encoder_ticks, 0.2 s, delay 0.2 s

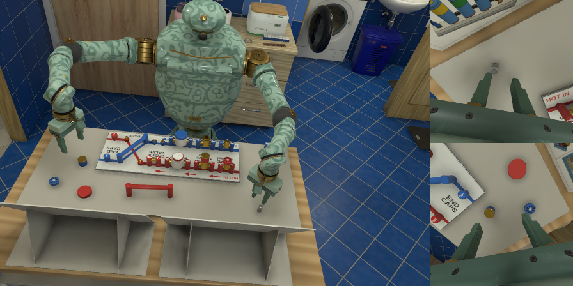R joints 124 55 -109 77 -115 114 -83, 559 -408 173, 0 1 -100, 91 -42 -1, 69. L joints 86 24 -54 55 110 -133 -147, 647 263 82, -2 1 -100, -62 -78 0, 33. Torso joints 255. Base. Camera 1419 24 1045, -73 5 -68, -3 99 11
3455,2676,812,2925,745,3340,1107,69,3027,2319,1429,2670,3301,530,381,33,255,0,0,2048

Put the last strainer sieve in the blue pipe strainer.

3455,2676,812,2924,745,3340,1107,69,3024,2309,1437,2623,3249,570,358,33,255,0,0,2048
